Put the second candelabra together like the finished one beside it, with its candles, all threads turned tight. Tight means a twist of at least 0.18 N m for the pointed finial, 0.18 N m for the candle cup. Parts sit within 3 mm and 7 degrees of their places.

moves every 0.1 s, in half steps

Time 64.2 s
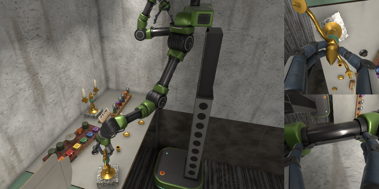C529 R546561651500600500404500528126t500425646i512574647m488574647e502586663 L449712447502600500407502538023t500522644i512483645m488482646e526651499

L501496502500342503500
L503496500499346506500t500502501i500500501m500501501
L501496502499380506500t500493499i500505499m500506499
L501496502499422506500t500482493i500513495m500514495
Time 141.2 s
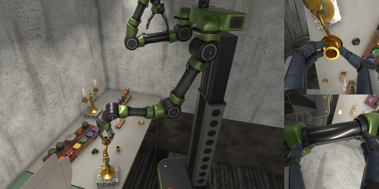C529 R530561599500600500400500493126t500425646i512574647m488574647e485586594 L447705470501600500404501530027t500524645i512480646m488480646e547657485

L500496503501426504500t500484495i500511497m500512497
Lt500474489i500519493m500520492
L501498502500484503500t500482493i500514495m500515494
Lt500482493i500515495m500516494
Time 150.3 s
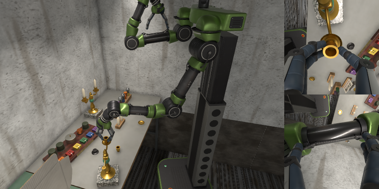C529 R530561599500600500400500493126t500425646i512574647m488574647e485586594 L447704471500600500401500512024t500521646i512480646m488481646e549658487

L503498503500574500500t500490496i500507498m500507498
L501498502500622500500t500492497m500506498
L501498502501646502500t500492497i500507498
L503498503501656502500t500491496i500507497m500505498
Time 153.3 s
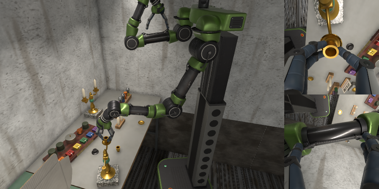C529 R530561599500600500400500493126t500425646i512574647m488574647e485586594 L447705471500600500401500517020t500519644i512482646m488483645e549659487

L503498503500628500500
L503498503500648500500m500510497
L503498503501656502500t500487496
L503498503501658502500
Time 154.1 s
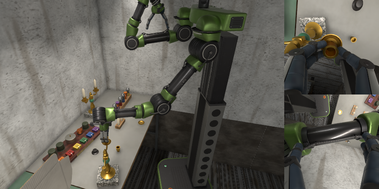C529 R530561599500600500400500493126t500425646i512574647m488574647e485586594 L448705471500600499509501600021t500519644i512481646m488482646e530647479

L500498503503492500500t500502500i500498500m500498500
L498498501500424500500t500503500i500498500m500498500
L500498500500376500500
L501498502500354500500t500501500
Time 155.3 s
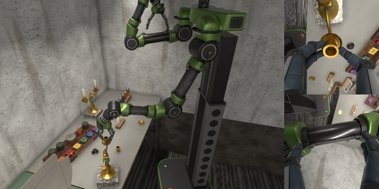C529 R530561599500600500400500493126t500425646i512574647m488574647e485586594 L447705471500600500402500518024t500521644i512480646m488480646e549659487

L503498500500622500500t500485494i500513496m500511496
L501498502500646500500t500490497i500509498m500506498
L501498502501656502500t500488496i500510497m500507498
L501496502501660502500t500486496i500511497m500508498
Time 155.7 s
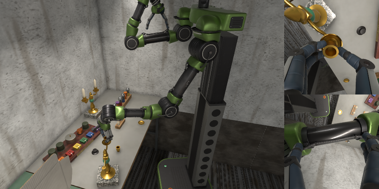C529 R530561599500600500400500493126t500425646i512574647m488574647e485586594 L447705471501600498439502579021t500519644i512481646m488482645e542655483

L501496502504660502500t500485494i500513496m500510497
L501496502503654500500t500488496i500511497m500508498
L500496503504618499500t500496499i500504499m500503499
L500496503504570499500t500501500i500499500m500499500
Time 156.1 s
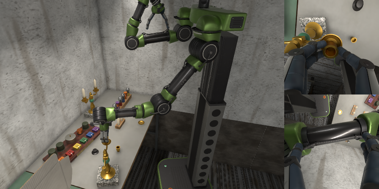C529 R531561599500600500400500493126t500425646i512574647m488574647e485586594 L448705471500600499508501600021t500519644i512480646m488482645e531647479

L500496503503494500500t500502500i500498500m500498500
L498498501501426502500t500502500i500498500
L501498502500378500500
L503496500501354502500
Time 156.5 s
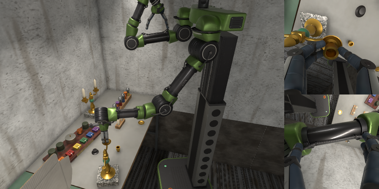C529 R530561599500600500400500493126t500425646i512574647m488574647e485586594 L447705471500600499475501597026t500522644i512478646m488479646e533649479

L504496502501346502500
L503496503503344503500m500501499
L503496503503342503500
L501496502501350504500t500503501i500503500m500502501
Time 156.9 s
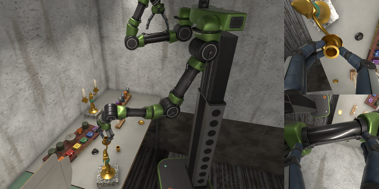C529 R531561599500600500400500493126t500425646i512574647m488574647e485586594 L447705471501600499412502547026t500522644i512478646m488480645e545656484

L498496501501384504500t500492498i500507498m500505499
L498496501501426504500t500480492i500515495m500513496
L500498503501462504500t500472487i500521492m500520492
Lt500477489i500519492m500518493
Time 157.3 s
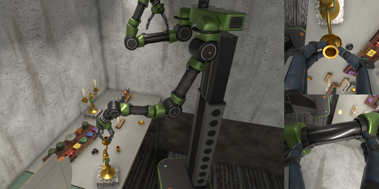C529 R530561599500600500400500493126t500425646i512574647m488574647e485586594 L447705471500600500400500508019t500518643i512482645m488483645e549659487

Lt500479491i500519493
Lt500480492i500518494m500517494
Lt500481492i500517494m500516494
Lt500482493m500515495
L501496502500508500500t500483493i500515494m500513495
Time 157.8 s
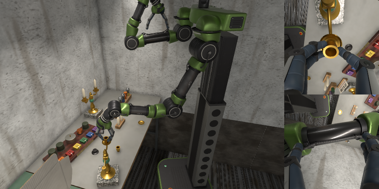C529 R530561599500600500400500493126t500425646i512574647m488574647e485586594 L447705471500600500400500506020t500519644i512482646m488483645e549659488

L503498503500546500500t500484494i500514495m500513496
L503498503500592500500
L503498503500628500500m500512496
L503498503500648500500
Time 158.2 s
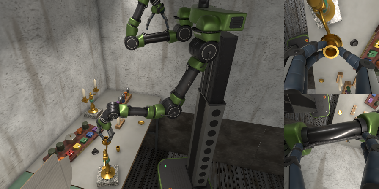C529 R530561599500600500400500493126t500425646i512574647m488574647e485586594 L447705471501600499408501540020t500519644i512482646m488483645e547658485

L503498503501656502500t500485495i500513496m500511496
L503498503501658502500
L503496503503658500500t500486495
L501496504503652500500t500489496i500509497m500508497
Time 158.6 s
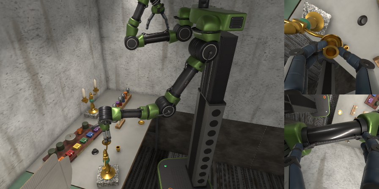C529 R531561599500600500400500493126t500425646i512574647m488574647e485586594 L447705471500600498467502594020t500519644i512482646m488483645e536651480

L501496504503618500500t500496499i500503499m500503499
L501496504503568500500t500501500i500499500m500499500
L500498503503492500500t500502500i500498500m500499500
L498498501500424500500t500503500m500499500
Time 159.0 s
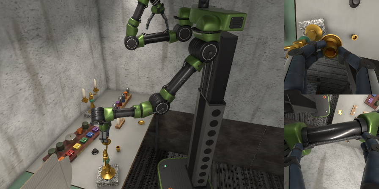C529 R530561599500600500400500493126t500425646i512574647m488574647e485586594 L447705471500600500513500599024t500521644i512479646m488480646e529646478

L500498500500376500500t500502500
L501498502500358500500t500501500
L503496503503376503500t500499500
L503496503503404503500
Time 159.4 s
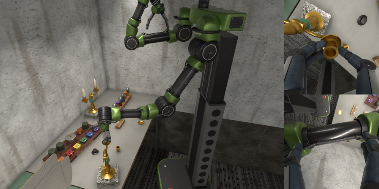C529 R531561599500600500400500493126t500425646i512574647m488574647e485586594 L447705471501600499450501587026t500522644i512479646m488479646e539653481

L501496502501428504500
L501498502500440503500
L501498502498446501500
L501498502500442500500
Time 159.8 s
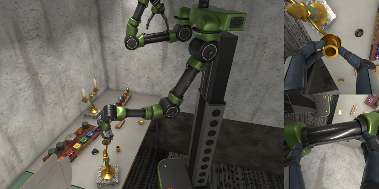C529 R530561599500600500400500493126t500425646i512574647m488574647e485586594 L447705471500600500422500563025t500521644i512479646m488479646e544656483

L503498500500418500500m500501499
L503498500500394500500t500499502i500503501m500502501
L503498500500404503500t500499500i500502500m500501500
L500496500500440503500t500489496i500509497m500508498
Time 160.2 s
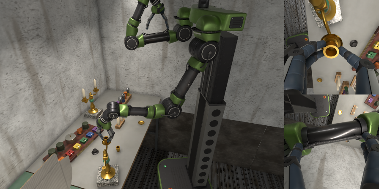C529 R530561599500600500400500493126t500425646i512574647m488574647e485586594 L447705471501600500402501521025t500522645i512480647m488480646e548658486

L501498502500510503500t500479490i500516494m500516494
L501498502500576500500t500479491i500516494
L501496502500622500500i500516494
L501496502500646500500t500484494i500514495m500511496
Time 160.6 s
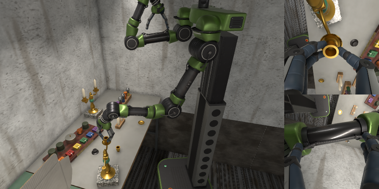C529 R530561599500600500400500493126t500425646i512574647m488574647e485586594 L447705471501600499408501540020t500519644i512481646m488483645e547658485

L501496502501656502500t500483493i500515495m500512496
L501496502503660503500t500483494
L501496502504662502500t500484494i500514495
L501496502504654502500t500488496i500511497m500509497
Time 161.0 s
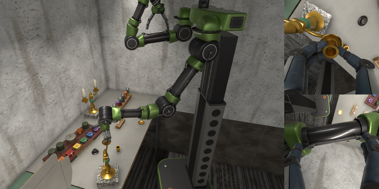C529 R531561599500600500400500493126t500425646i512574647m488574647e485586594 L447705471500600498466502594020t500519644i512481646m488483645e536651480

L501496504503620500500t500496499i500504499m500503499
L501496504503570500500t500501500i500499500m500499500
L500496503503494500500t500502500i500498500m500498500
L498496501503426500500i500498500
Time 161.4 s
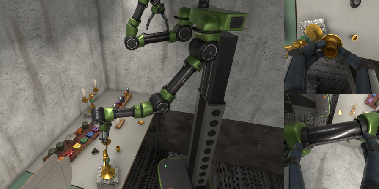C529 R530561599500600500400500493126t500425646i512574647m488574647e485586594 L447705471499600499512501599024t500521644i512480646m488481646e529646478

L500496503503378500500
L501496502501356502500
L503496503501346502500
L503496503501344502500
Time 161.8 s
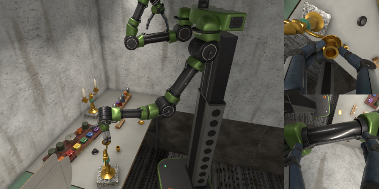C529 R531561599500600500400500493126t500425646i512574647m488574647e485586594 L447705471501600499447501585026t500522644i512479646m488479646e539653481

L503498503503342503500
L501498502501350504500t500503501i500503500m500498501
L500498503501384504500t500492498i500507498m500506499
L498496501501426504500t500481493i500516495m500514496
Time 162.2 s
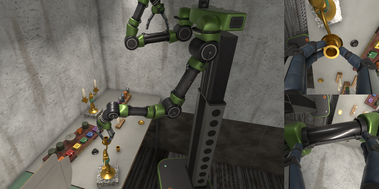C529 R530561599500600500400500493126t500425646i512574647m488574647e485586594 L447705471501600500403501522025t500522644i512481646m488480646e548658486

L501496502500462503500t500472487i500521491m500522491
L501496502t500477489i500520492m500518493
Lt500480491i500519493m500516494
Lt500486495i500514495m500511496
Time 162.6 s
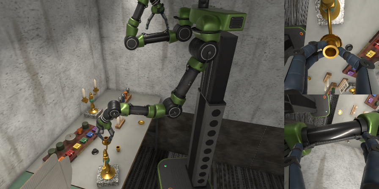C529 R530561599500600500400500493126t500425646i512574647m488574647e485586594 L447705471500600500400500506019t500518643i512482646m488483645e549659488

Lt500489496i500512496m500509497
L501496502501500502500t500489497i500511497
hold
Lt500489497m500508498
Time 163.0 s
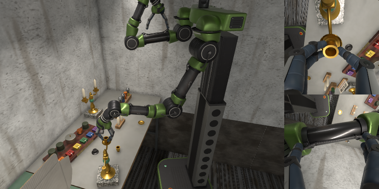C529 R531561599500600500400500493126t500425646i512574647m488574647e485586594 L447705471500600500400500506020t500519644i512481646m488482646e549659487

Lt500490497i500510497
L503496500500508500500t500492497i500509497m500507498
L504498502500546500500t500493498m500507498
L503498503499592498500t500494498i500508497m500506498
L503498503500628500500
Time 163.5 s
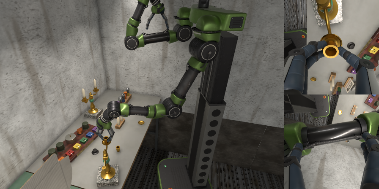C529 R530561599500600500400500493126t500425646i512574647m488574647e485586594 L447705471500600500403500523021t500520645i512481646m488483646e548658486

L503498503500648500500i500507498m500504499
L503498503501654502500
L501498504501658502500
L501496504501658502500
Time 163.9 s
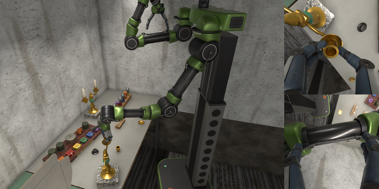C529 R530561599500600500400500493126t500425646i512574647m488574647e485586594 L447705471501600498448502585021t500520644i512481646m488482646e539653481

L501496504503652500500t500495499i500506499m500504499
L501496504503618500500t500499500i500502500m500501500
L501496504503568500500t500501500i500499500m500499500
L500498503503492500500t500502500i500498500m500498500
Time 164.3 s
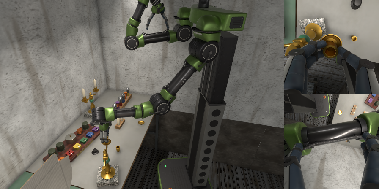C529 R530561599500600500400500493126t500425646i512574647m488574647e485586594 L447705471500600499512501599023t500520645i512480647m488481647e529646478

L498498501500424500500t500503500i500498500m500498500
L500498500500378500500t500502500i500498499
L503498500500354500500m500500499
L504498502501346502500
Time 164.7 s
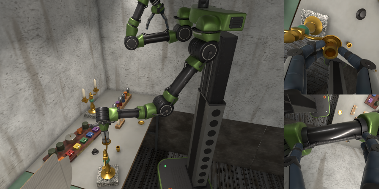C529 R530561599500600500400500493126t500425646i512574647m488574647e485586594 L447705471501600499466501594028t500523645i512478646m488478647e536651480

L503496500501342502500
L501496502501342504500t500501500m500498500
L500496500501348504500t500498501i500503501m500502501
L500496503501384504500t500497501m500503501
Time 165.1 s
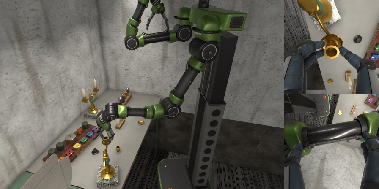C529 R531561599500600500400500493126t500425646i512574647m488574647e485586594 L447705471502600499408502538028t500523645i512478646m488478646e547657485

L500496503501434504500i500504501
L500498503500510503500t500495498i500503499m500503499
L501498502498576501500t500491496i500507497m500506497
L501498502500622500500t500493497i500505498m500505498
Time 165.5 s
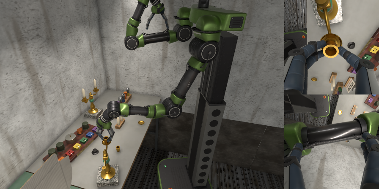C529 R530561599500600500400500493126t500425646i512574647m488574647e485586594 L447705471500600500403501524022t500520645i512480646m488482646e548658486

L501498502500646500500t500493498i500506498
L501496502501656502500t500490497i500508498m500506499
L501496502503660503500t500487496i500511497m500509498
L501496502504660502500t500486495i500512496m500510497
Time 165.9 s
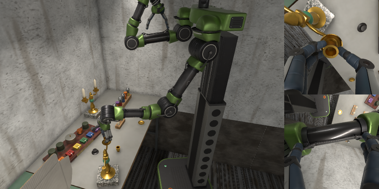C529 R531561599500600500400500493126t500425646i512574647m488574647e485586594 L447705471501600498447502585021t500519644i512481646m488482646e540653482

L501496502503654500500t500490497i500508498m500507498
L501496504504618499500t500497499i500502499m500502499
L501496504504570499500t500501500i500499500m500499500
L500496503503494500500t500502500i500498500m500498500
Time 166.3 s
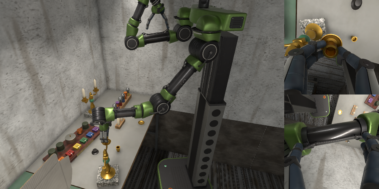C529 R530561599500600500400500493126t500425646i512574647m488574647e485586594 L447705471499600499512501599023t500520645i512479646m488481646e529646478

L501496502502432499500t500503500i500497500m500497500
L501496502500408500500
L504496502503416500500
L504496505501432502500t500501500m500498500
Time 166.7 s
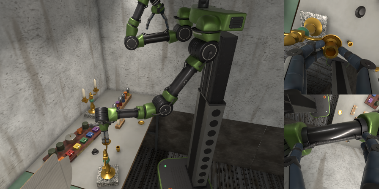C529 R531561599500600500400500493126t500425646i512574647m488574647e485586594 L447705471500600499477501597028t500523645i512477647m488479646e534650479

L503498503501442502500t500501500
L501498502500446500500m500498500
L500500500500448500500t500501500
L503498500500448500500t500501501
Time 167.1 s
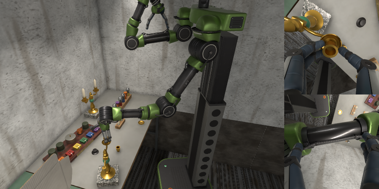C529 R530561599500600500400500493126t500425646i512574647m488574647e485586594 L447704471500600500449500586030t500524645i512477647m488477646e539653481

L503498500500448503500
L503498500500448503500
L503498500500448500500
L503498500500448500500
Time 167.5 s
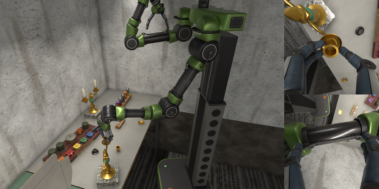C529 R531561599500600500400500493126t500425646i512574647m488574647e485586594 L447704471500600500427500568031t500525646i512477647m488476646e543656483

L503498500500442500500
L503500500500416500500
L502498499498394501500t500495500i500504500m500504500
L501498502500404503500i500505500
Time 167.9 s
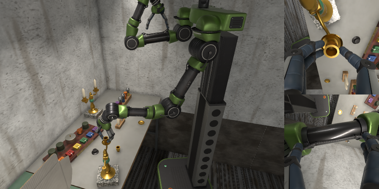C529 R530561599500600500400500493126t500425646i512574647m488574647e485586594 L447705471501600500406501535030t500524646i512477647m488477646e547658486

L500496500500432503500m500504500
L501496502t500497499i500501500m500501500
Lt500492497i500504498m500503499
Lt500488495i500507497m500506498
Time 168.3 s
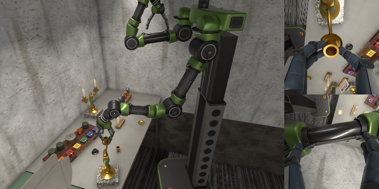C529 R530561599500600500400500493126t500425646i512574647m488574647e485586594 L447704471500600500400500507024t500521646i512480647m488481646e549659487

L503498500t500494498i500504499m500503499
Lt500493497i500505498
Lt500494498m500502499
L504498502500508500500t500492498i500507498m500504499
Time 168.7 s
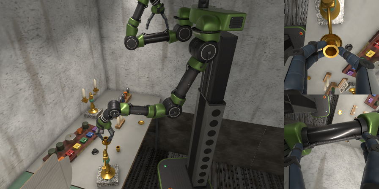C529 R530561599500600500400500493126t500425646i512574647m488574647e485586594 L447705471500600500400500506022t500520645i512481646m488482646e549659487

L504498502500546500500t500489497i500508498m500506499
L504498502500590500500t500487496i500510497m500507498
L504498502500628500500t500486495m500507498
L503498500500648500500t500488496i500509497m500505498
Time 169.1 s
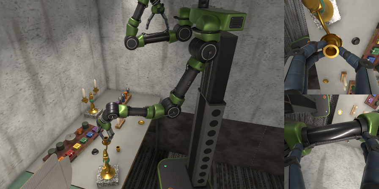C529 R530561599500600500400500493126t500425646i512574647m488574647e485586594 L447705471501600499412501548021t500520645i512481646m488483646e547658485

L501498502501656502500t500489496i500508497
L503498503501660502500t500490497i500507498m500504499
L503496503504660502500t500491497m500503499
L501496502503654500500t500493498i500506498
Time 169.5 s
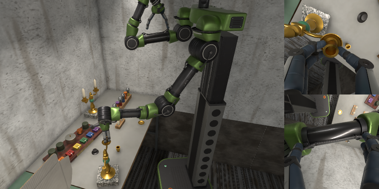C529 R531561599500600500400500493126t500425646i512574647m488574647e485586594 L448705471500600498475502597020t500519645i512480646m488484645e537651481

L501496502504620499500t500498499i500503499m500501500
L500500500500500500500t500501500i500500499m500498500
L503500500t500503500i500498500m500498500
Lt500503500i500497500m500497500
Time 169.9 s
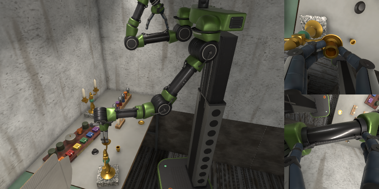C529 R530561599500600500400500493126t500425646i512574647m488574647e485586594 L447705471500600498490502599025t500522645i512479646m488481646e532648479

hold
Li500499500
Lt500501500m500498500
Lt500502500i500499500m500497500
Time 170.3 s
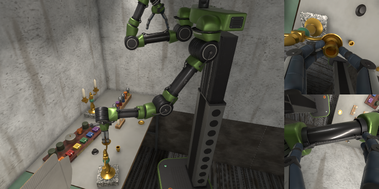C529 R531561599500600500400500493126t500425646i512574647m488574647e485586594 L448705471500600498485502599029t500523645i512477646m488479646e533649479

Lm500497501
L501498502500484500500
L501498502500462500500
L501498502501454502500m500499500
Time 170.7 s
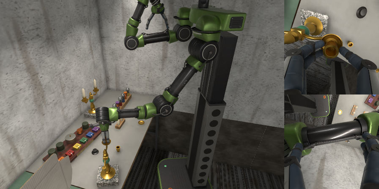C529 R530561599500600500400500493126t500425646i512574647m488574647e485586594 L447705471500600498475502597032t500525645i512476646m488476647e534650480

hold
hold
L504498502498492501500
Lt500501500
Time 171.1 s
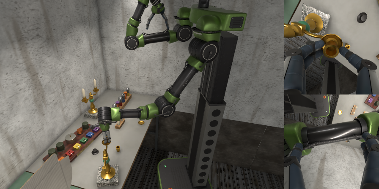C529 R531561599500600500400500493126t500425646i512574647m488574647e485586594 L447705471500600498464501593032t500525645i512476646m488476647e537652480

L501498502
L501498502500500500500
L500496500
L499496498503502500500
hold
